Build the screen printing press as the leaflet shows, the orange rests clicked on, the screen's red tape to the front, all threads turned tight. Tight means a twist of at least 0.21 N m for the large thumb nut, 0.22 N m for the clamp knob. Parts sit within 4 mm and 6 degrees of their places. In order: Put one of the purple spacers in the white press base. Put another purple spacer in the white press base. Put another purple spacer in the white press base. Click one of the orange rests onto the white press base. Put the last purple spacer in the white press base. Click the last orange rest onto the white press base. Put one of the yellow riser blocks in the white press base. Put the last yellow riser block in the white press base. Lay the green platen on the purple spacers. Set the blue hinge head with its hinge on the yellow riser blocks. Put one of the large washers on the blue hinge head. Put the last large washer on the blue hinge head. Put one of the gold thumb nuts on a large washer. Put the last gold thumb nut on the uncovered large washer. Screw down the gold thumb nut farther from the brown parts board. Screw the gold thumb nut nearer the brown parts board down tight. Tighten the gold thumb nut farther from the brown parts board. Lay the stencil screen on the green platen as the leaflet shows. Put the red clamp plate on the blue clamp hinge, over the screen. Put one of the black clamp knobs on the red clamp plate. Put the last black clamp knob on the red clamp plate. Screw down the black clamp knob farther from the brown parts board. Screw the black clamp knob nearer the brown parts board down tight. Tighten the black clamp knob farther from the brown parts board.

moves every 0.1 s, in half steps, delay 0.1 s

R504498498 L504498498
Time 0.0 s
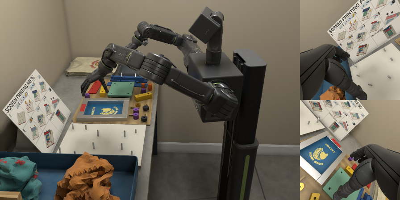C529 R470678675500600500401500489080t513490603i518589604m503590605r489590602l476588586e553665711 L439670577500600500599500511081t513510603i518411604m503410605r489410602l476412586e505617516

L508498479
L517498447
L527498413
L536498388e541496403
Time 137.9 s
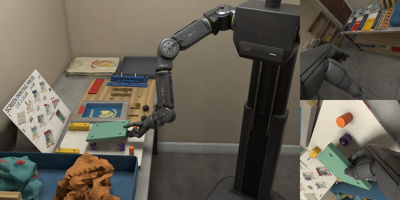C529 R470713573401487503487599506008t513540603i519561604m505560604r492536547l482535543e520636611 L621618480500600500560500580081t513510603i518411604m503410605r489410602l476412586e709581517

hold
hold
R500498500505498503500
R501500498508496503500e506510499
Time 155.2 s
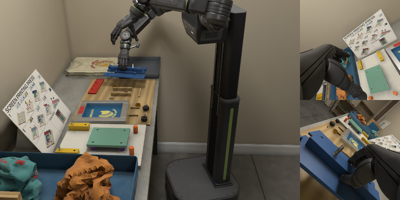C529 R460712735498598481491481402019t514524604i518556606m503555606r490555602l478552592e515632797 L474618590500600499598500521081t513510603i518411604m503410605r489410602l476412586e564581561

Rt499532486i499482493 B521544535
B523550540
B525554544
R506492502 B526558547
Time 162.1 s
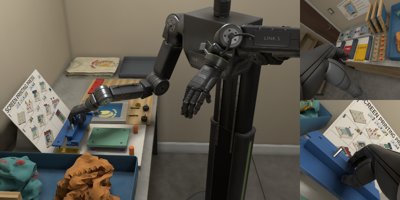C529 R413711577477597503403477506019t513523604i517555605m504555606r490555602l477552591e508681619 L532618453500600500576500565081t513510603i518411604m503410605r489410602l476412586e626581470

hold
hold
R503490502
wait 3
R501496503499496502500
R497500501499494502500
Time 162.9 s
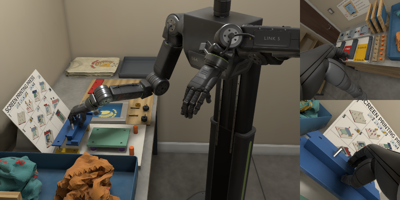C529 R413711577477597502403477506019t513523604i517555605m504555606r490555602l477552591e508681620 L532618453500600500576500565081t513510603i518411604m503410605r489410602l476412586e626581470

R496502502499492502500
R496502502499492502500
hold
R502496501
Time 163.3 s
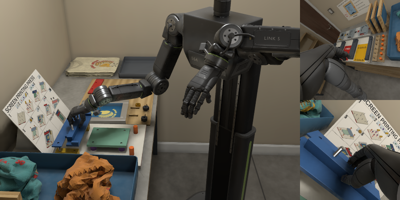C529 R412713577477597501403477502019t513523604i517555605m504555606r490555602l477552591e507681621 L532618453500600500576500565081t513510603i518411604m503410605r489410602l476412586e626581470

hold
hold
hold
hold
hold
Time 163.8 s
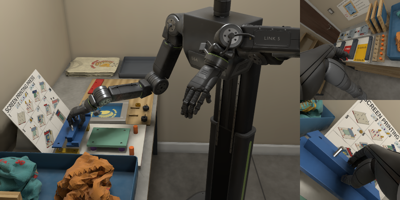C529 R412713577477597501403477501019t513523604i517555605m504555606r490555602l477552591e507681621 L532618453500600500576500565081t513510603i518411604m503410605r489410602l476412586e626581470

R503496502
R503500502
R503504502502498501500
R504506500
R504508500
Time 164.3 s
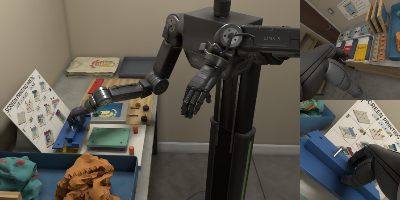C529 R412714577477597501403477500019t513523604i517555605m504555606r490555602l477552591e507681621 L532618453500600500576500565081t513510603i518411604m503410605r489410602l476412586e626581470

R503506502
R503502502
hold
hold
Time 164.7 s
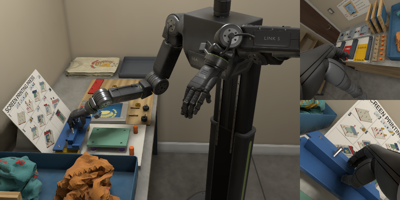C529 R412716577477597501403477500019t513523604i517555605m504555606r490555602l477552591e507681621 L532618453500600500576500565081t513510603i518411604m503410605r489410602l476412586e626581470

hold
R504504500499502502500
R504514500
R504522500
R502520501499500502500
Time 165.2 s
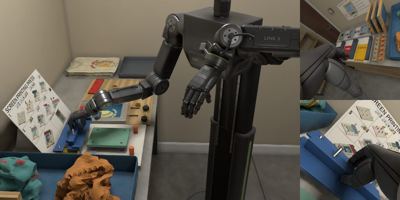C529 R412719577477597501403477501019t513523604i517555605m504555606r490555602l477552591e508681620 L532618453500600500576500565081t513510603i518411604m503410605r489410602l476412586e626581470

R502510501
hold
R503498502
hold
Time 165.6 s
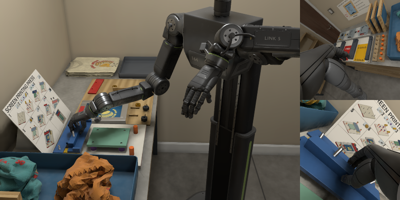C529 R412721577476597500403476501019t513523604i517555605m504555605r490555602l477552591e508681620 L532618453500600500576500565081t513510603i518411604m503410605r489410602l476412586e626581470

Rt502531487l499500500
hold
R502502501t500517495i500490497m500495498r500497499l499500500
Rt499500500i500499500m500499500r500499500l501500500
R502500501t500499500i500501500m500501500r500501500l500501500
Rt500499500i500502500m500502500r500502500l500502500
R502498501498500499500t500499500i500502500m500502500r500502500l500503500
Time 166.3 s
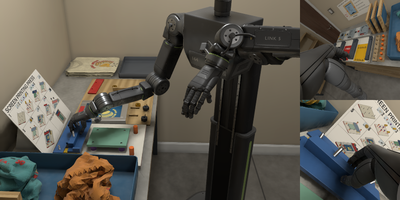C529 R412721577476597501403476501023t513521605i518557606m504556606r489556603l477552591e508681620 L532618453500600500576500565081t513510603i518411604m503410605r489410602l476412586e626581470

R501496503t500498500i500502500m500503500r500503500l500504500
R501482503t500492500i500507500m500507500r500508500l500511501
R501456503t500488500i500512500m500512500r500512500l500516500
R501448503t500485500i500516500m500515500r500514500l499519499
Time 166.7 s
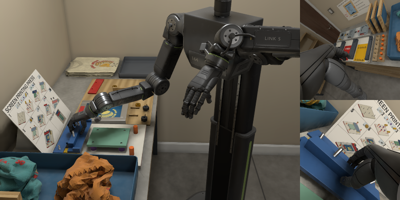C529 R412719577477597500403477501033t513516605i518563606m504562606r489562603l477561592e508681620 L532619453500600500576500565081t513510603i518411604m503410605r489410602l476412586e626581470

R501462503t500484499i500517499m500517499r500517500l500517497
Rt500483499i500514499m500516499r500517499l500515496
Ri500510500
Rt500494500
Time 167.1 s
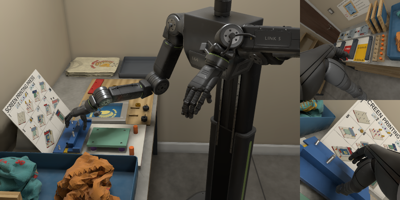C529 R412714577477597500403477501074t513496604i518583605m503583605r489583602l477583588e507681621 L532618453500600500576500565081t513510603i518411604m503410605r489410602l476412586e626581470

hold
hold
hold
hold
R501500503
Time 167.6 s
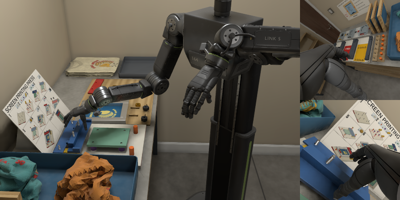C529 R412714577477597500403477501080t513493604i518586605m503585605r489586602l477584588e507681621 L532618453500600500576500565081t513510603i518411604m503410605r489410602l476412586e626581470

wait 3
Rm500499500
Rt500499500i499501500m500487499r500493501l499500500
Rt500498499i497502499m500463486r500474496l501484504
Rt500497499i496502499m501458470r501452476l504459496
Ri496502499m502469462r502459459l506452473
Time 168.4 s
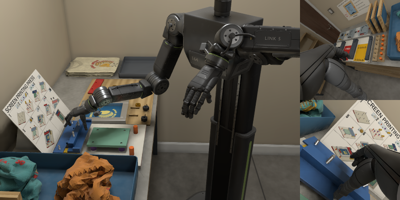C529 R412714577477597500403477501064t513491604i515586605m504549591r490556596l479563594e507681621 L532618453500600500576500565081t513510603i518411604m503410605r489410602l476412586e626581470

Rm502487472r501478461l503469460
Rl501492468
Rl500501487
Rm500500499
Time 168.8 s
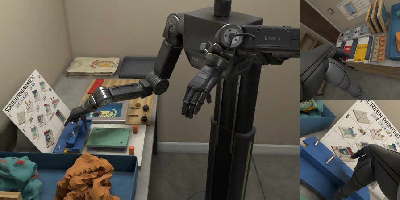C529 R412714577477597500403477501060t513490603i513589604m506537563r491534557l482532554e507681621 L532618453500600500576500565081t513510603i518411604m503410605r489410602l476412586e626581470

R505498518t500508500i500495501r500500499l500501497
R512496548501498498500t500512497i500490498r500500499
R520496584500496496500t500515490i500489494
R527496617500494493500t500513487i500488487
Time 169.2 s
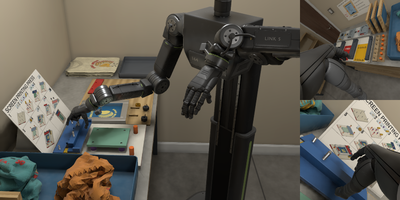C529 R414713583478597500403478500042t513503600i513578602m505537563r491534556l482533550e509681626 L532619453500600500576500565081t513510603i518411604m503410605r489410602l476412586e626581470

R533496637501494491500t500511490i500489489
R537498647501492491500t501510495i501489493e535474624
R536498648501492491500t500501500i500499500e537462625
R536498648501492491500t500508498i501491498m500500498r500500498l501500499e539454622
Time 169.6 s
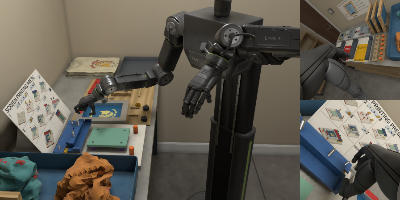C529 R420713608483598499402483496024t513514591i513565592m505537563r491534556l482533550e516678647 L532618454500600500576500565081t513510603i518411604m503410605r489410602l476412586e626581470

R536498648501494491500t500503500i500496500m499500500r501500500l501500500e539446615
R537498647501494491500t500506498i501492497m500500499r500500499l500500499
R537498647501492491500t500497500i500501500m500500501r500500501l500500501
R536498648501492491500t500499500i500498500
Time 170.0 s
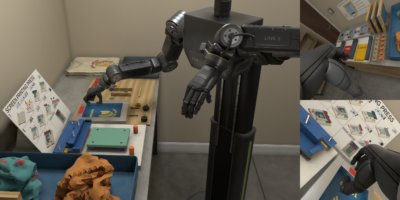C529 R427713633488599499401488491017t513519590i514559590m505537562r492534555l482533550e524667667 L532618453500600500576500565081t513510603i518411604m503410605r489410602l476412586e626581470

R536498648501492491500i500503501
R536496648503494492500i500502501
R537498647503494492500
R536498648503494492500e524430548
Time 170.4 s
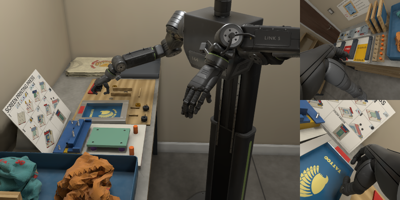C529 R432713656493600499401493487019t513517590i514561591m505537562r492534556l482533550e528656678 L532618454500600500576500565081t513510603i518411604m503410605r489410602l476412586e625581470

R535506646502494489500e523472519
R534524640501494491500e518508495
R531550615500494493500e504526483
R523578576500496496500
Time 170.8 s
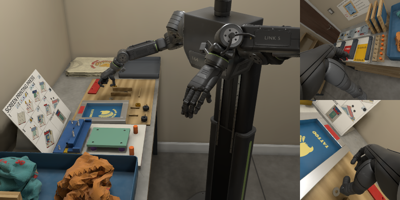C529 R439717683499600499402499483019t513517590i514562592m505537562r492534556l482533550e532650682 L532618454500600500576500565081t513510603i518411604m503410605r489410602l476412586e625581470

R514588542
R505582518
R504560505
R503532499
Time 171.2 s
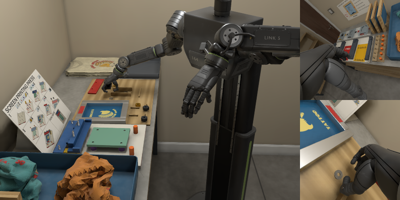C529 R440730688500600499402500482019t513517590i514562592m505537562r492534556l482533550e529655679 L532618454500600500576500565081t513510603i518411604m503410605r489410602l476412586e625581470

R503512499
hold
hold
hold
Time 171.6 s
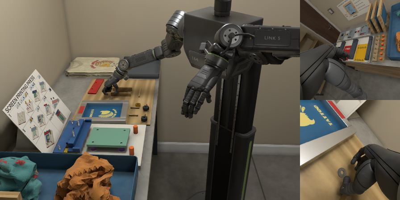C529 R441733688500600500402500482019t513517590i514562592m505537562r492534556l482533550e527657677 L532618454500600500576500565081t513510603i518411604m503410605r489410602l476412586e625581470

hold
hold
hold
R501498498
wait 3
R503516499
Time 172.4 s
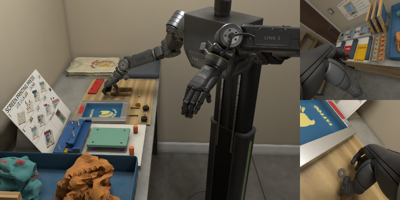C529 R440733688500600500402500482019t513517590i514562592m505537562r492534556l482533550e527657677 L532618454500600500576500565081t513510603i518411604m503410605r489410602l476412586e625581470

R503532499500498500500
R501538498
R501532498
R503520499
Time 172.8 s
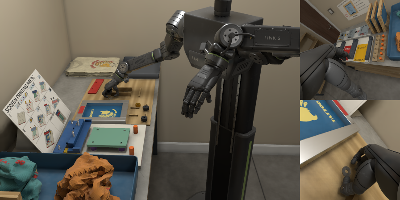C529 R440738688500600500402500481019t513517590i514562592m505537562r492534556l482533550e525660674 L532618454500600500576500565081t513510603i518411604m503410605r489410602l476412586e625581470

hold
hold
hold
hold
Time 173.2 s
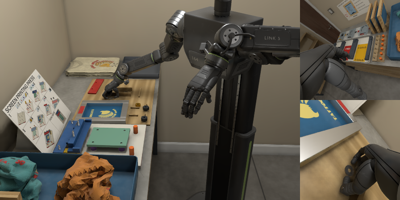C529 R441739687500600500402500481019t513517590i514562591m505537562r492534556l482533550e525661674 L532618453500600500576500565081t513510603i518411604m503410605r489410602l476412586e625581470

hold
Rt501505500i500495500
R500500500
R499500502501502498500i500495500
Ri501495500
Ri500495500
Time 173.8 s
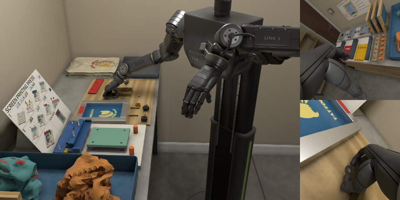C529 R440740688500600500402500481012t514522590i514557591m505537562r492534556l482533550e524661674 L532618453500600500576500565081t513510603i518411604m503410605r489410602l476412586e625581470

Rt500501500i500495500
Rt500503500i500496500
Rt500499500i500499500
R502498501t500502499i500497499m500500499r500500499l500500499
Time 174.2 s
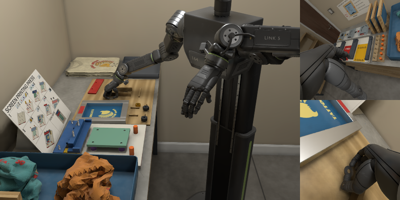C529 R440739688501600500402501482010t514523591i515553592m505537562r492534556l482533550e524660674 L532618453500600500576500565081t513510603i518411604m503410605r489410602l476412586e625581470

R502494501t501505498i501495498m500500497r500500497l500500498
R500488500i501496498l501500498
R500482500t500506498i501494498m500500497l501500498
R501472498m500500497r500500498l501500498
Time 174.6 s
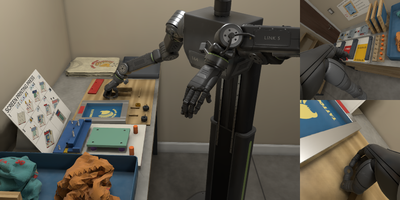C529 R440738688501600500402501482009t515523591i515553592m505537559r492534553l483533548e525660675 L532618454500600500576500565081t513510603i518411604m503410605r489410602l476412586e625581470

R501450498i501494497r500500498l500500498
R496426491499498502500m500500497r500500498l500500498
R484412461499492502500
R468414427499486502500t501506497m500500498r500500498l500500498
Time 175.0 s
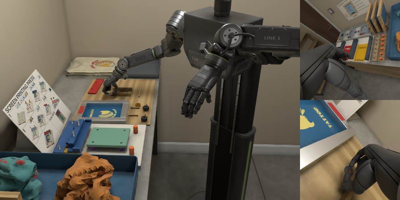C529 R440729687500600500402500481009t514523591i515553592m505537556r492534551l482533546e528656678 L532618454500600500576500565081t513510603i518411604m503410605r489410602l476412586e625581470

R453438394498480499500m500500498r500500498
R445466375498476499500
R439488364498476499500m500501498r500501498l500501498
R437496360499476502500
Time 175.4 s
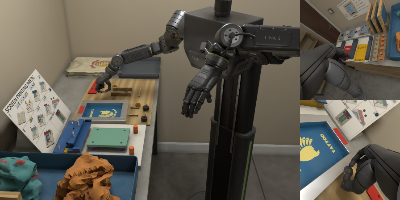C529 R430720666501600500405501468009t515523591i515553592m505537554r492534549l482534544e522653679 L532618454500600500576500565081t513510603i518411604m503410605r489410602l476412586e625581470

R437498360499474502500
R439496361499474502500
R439496361499474502500r499501499l500501500
R439496361497474501500
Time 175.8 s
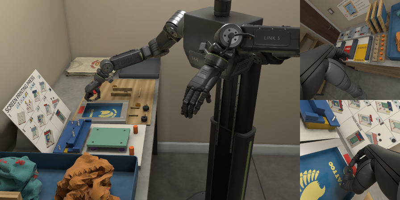C529 R420720644500600500410500456010t515523591i515553592m505538553r492534548l482534543e511656674 L532618453500600500576500565081t513510603i518411604m503410605r489410602l476412586e625581470

R438496363497474501500
R439496364497476501500
R443496374499478502500
R450496385499480502500
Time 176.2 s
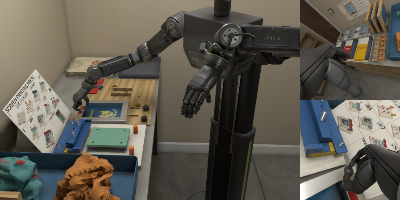C529 R408719618500600500419500442010t515523591i515553592m505538553r491535547l481535543e493660659 L532618453500600500576500565081t513510603i518411604m503410605r489410602l476412586e626581470

R459498408499482502500
R471500430499486502500
R484500459
hold
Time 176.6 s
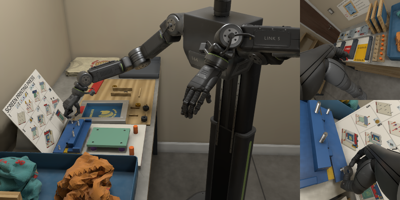C529 R401720604500600500424500435010t515523591i515553592m505538553r491535547l481535543e486661648 L532618453500600500576500565081t513510603i518411604m503410605r489410602l476412586e626581470

R500500496
hold
hold
hold
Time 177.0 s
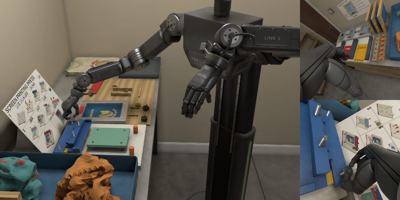C529 R401720604500600499424499435010t515523591i515553592m505538553r491535547l481535543e485661648 L532618454500600500576500565081t513510603i518411604m503410605r489410602l476412586e626581470

R500506500
R500512500501500498500
R500518500
R502520501
R502520501
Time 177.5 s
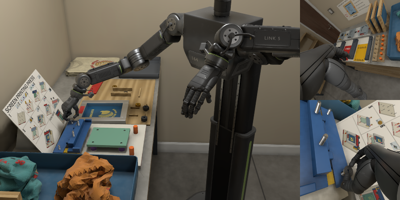C529 R401722604500600500424500435010t515523591i515553592m505538553r491535547l481535543e485661646 L532618453500600500576500565081t513510603i518411604m503410605r489410602l476412586e626581470

R502518501
R502516501
R503516499
hold
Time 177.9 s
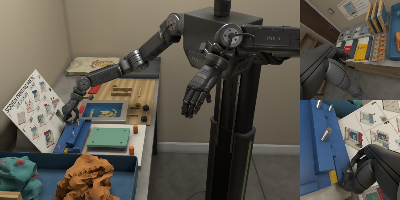C529 R401725604500600500424500435010t515523591i515553592m505538553r491535547l481535543e485662644 L532618453500600500576500565081t513510603i518411604m503410605r489410602l476412586e626581470

hold
R503500502
hold
hold
hold
